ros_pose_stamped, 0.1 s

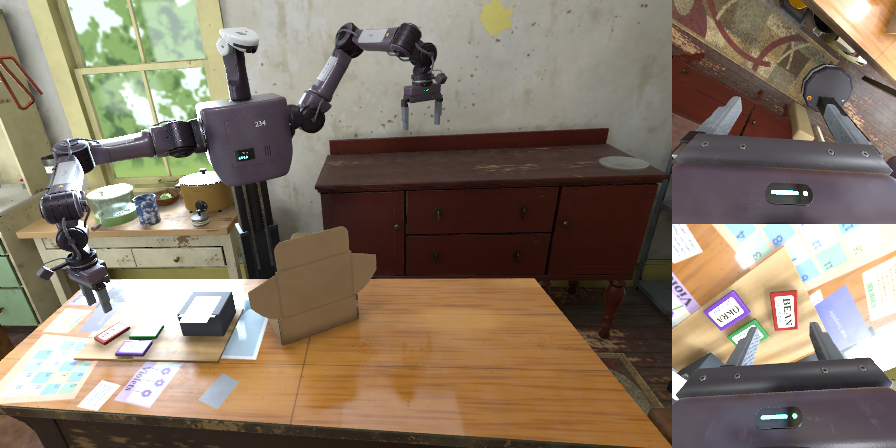R 390 -552 119, 0 0 -100, -82 -58 0, 66. L 366 488 454, 0 1 -100, 0 -100 -1, 110. Base. Camera 1502 -284 743, -84 33 -42, 40 92 -7
right_pose: {position: {x: 0.3896, y: -0.5518, z: 0.1187}, orientation: {x: -0.888, y: 0.460, z: -0.002, w: 0.001}}
right_gripper: {position: 0.0658}
left_pose: {position: {x: 0.3663, y: 0.4884, z: 0.4535}, orientation: {x: -1.000, y: 0.000, z: 0.001, w: 0.003}}
left_gripper: {position: 0.1100}
base: {forward: 0.0000, left: 0.0000, turn_left: 0.000}

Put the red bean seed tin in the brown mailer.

right_pose: {position: {x: 0.3903, y: -0.5511, z: 0.1157}, orientation: {x: -0.888, y: 0.460, z: -0.002, w: 0.000}}
left_pose: {position: {x: 0.3667, y: 0.4890, z: 0.4532}, orientation: {x: -1.000, y: 0.000, z: 0.002, w: 0.002}}
base: {forward: 0.0001, left: 0.0000, turn_left: 0.000}
